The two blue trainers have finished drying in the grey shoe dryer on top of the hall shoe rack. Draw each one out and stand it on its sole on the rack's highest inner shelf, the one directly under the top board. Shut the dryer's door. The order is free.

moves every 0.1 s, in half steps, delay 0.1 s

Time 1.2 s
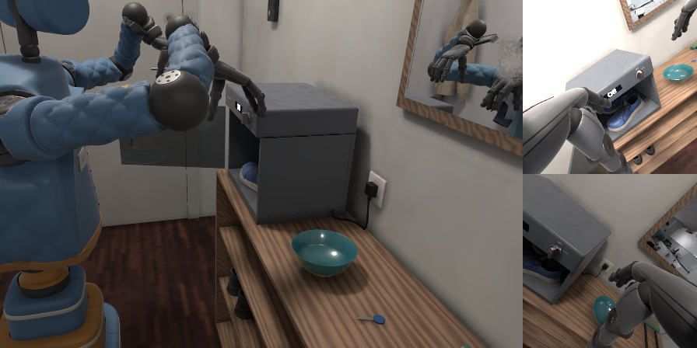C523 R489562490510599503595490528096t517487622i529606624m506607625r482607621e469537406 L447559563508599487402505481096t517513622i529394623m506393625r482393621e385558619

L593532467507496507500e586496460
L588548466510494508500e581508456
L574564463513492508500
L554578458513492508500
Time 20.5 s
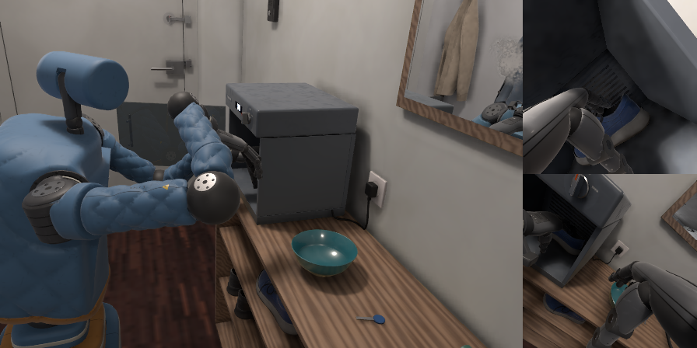C523 R489602490510599503595490528096t517487622i529606623m506607625r482607621e482579409 L521628560555582514420557482096t517513622i529395624m506393625r482393621e423648583

L559486535500504500500
L540494524498504501500
L518500512
hold
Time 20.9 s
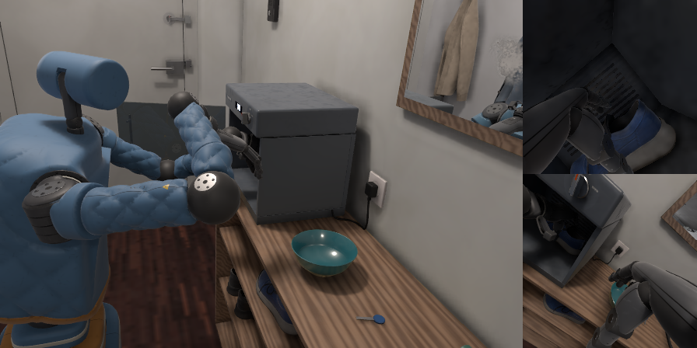C523 R488602490510599503595490528096t517487622i529606623m506607625r482607621e482579409 L533626566555583511419556484096t517513622i529395624m506393625r482393621e427643584

L497500499
hold
L501498502
L511500510501500502500
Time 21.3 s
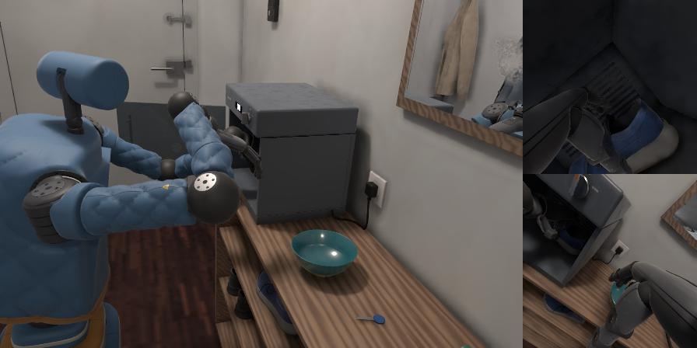C523 R488602490510599503595490528096t517487622i529606623m506607625r482607621e482579409 L534626567555583511419556484096t517513622i529395624m506393625r482393621e427642584

L520504520501502504500t500497501i500503501m500502500r500503500
L528516535498502511500t500495502i499505501m500504500r500505500
L528526546495502515500m500504500r500505500
L520528542497504517500t500495501i500503500m500504500r500505500
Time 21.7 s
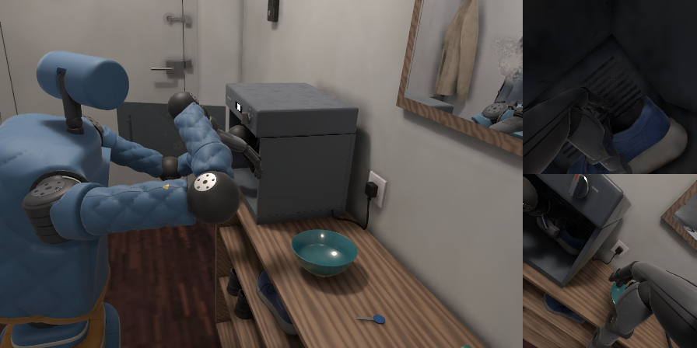C523 R489602490510599503595490528096t517487622i529606623m506607625r482607621e482579409 L539630573549586510415550485095t517510623i528401626m506396625r482397621e429638585

L508526531498504516500t500495501i500500499m500504500r500505500
L502522521498502511500t500495500i500498498m500505500r500505500
L498518516497500509500t500496500i501493498m500505500r500505500
L498510508499500506500t500496500m500505500r500505500
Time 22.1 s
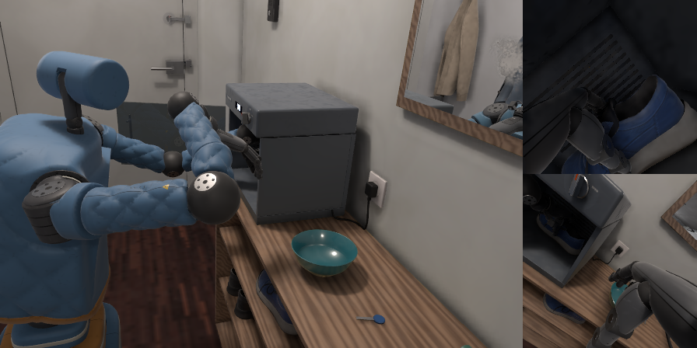C523 R488602490510599503595490528096t517487622i529606623m506607625r482607621e482579409 L541636579540591507410541486085t517504624i528403626m506402625r483403621e430635586

Lt499502500m500505500r500505500
L498504501m500505500r500505500
Lm500505500r500505500
Lm500505500r500505500
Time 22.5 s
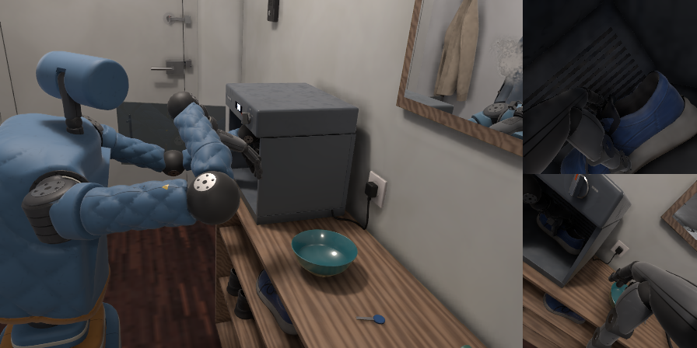C523 R488602490510599503595490528096t517487622i529606623m506607625r482607621e482579409 L541636579539592506409539486084t518503624i529398625m506407625r483409621e431635586

Lm500505500r500499500
Lm500505500r500499500
Lm500505500
L497498499t499496501i500504501m500501500r500501500
L497494499t499490502i499507502m500502500
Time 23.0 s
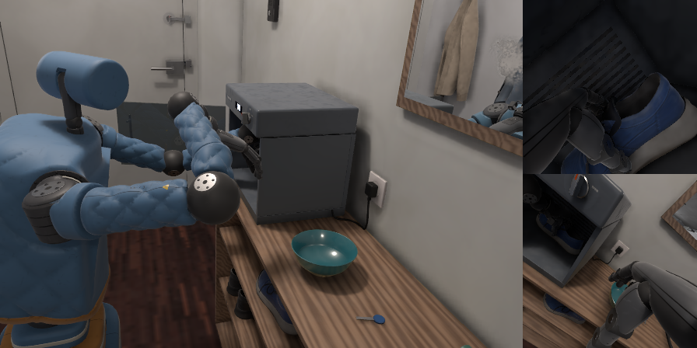C523 R489602490510599503595490528096t517487622i529606623m506607625r482607621e482579409 L541636580539592506409539486082t518504624i529398625m506413625r484410621e431634586

L497488499t499484501i499509502m500504499r500502500
L497482499t499486501m500505499r500502500
L497484499i500504501m500506499r500503500
Li500502500m500507499r500504500
